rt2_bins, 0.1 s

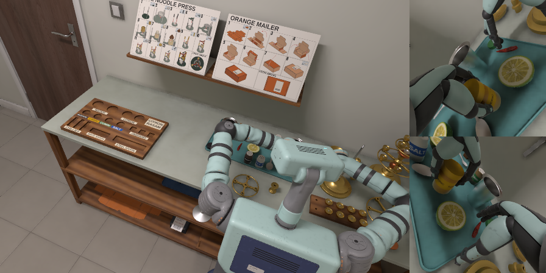R 602 -128 75, 0 0 -100, 87 50 0, 78, tips 12 -6 105, 18 85 105, 3 84 105. L 599 -4 68, 0 -1 -100, -98 17 0, 32, tips 13 -16 105, 19 -61 105, 4 -61 105. Base. Camera -382 157 1056, 69 19 -70, 35 -93 9

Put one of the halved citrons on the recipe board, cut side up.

0 128 140 128 128 128 128 7 128 128 128 128 128 128 128 128 128 126 137 141 128 128 128 199 128 128 128 128 128 128 128 128 128 128 128 128
